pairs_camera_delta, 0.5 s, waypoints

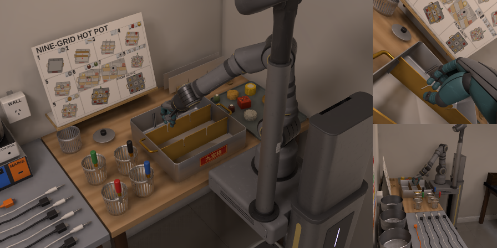R -58 -5 1592, 0 74 67, -56 -56 62, 13, tips 12 26 104, 21 52 105, 5 52 105. Base. Camera 1109, -3 -78 -62

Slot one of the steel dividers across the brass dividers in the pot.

position x=+43 y=-114 z=+139 rotation rx=+0.2 ry=-0.6 rz=-0.2 grip=+1 thumb thumb_x=+0 thumb_y=-1 thumb_z=+0 index index_x=+0 index_y=+0 index_z=+0 middle middle_x=+0 middle_y=+0 middle_z=+0 | base forward=+0 left=+0 turn_left=+0.0
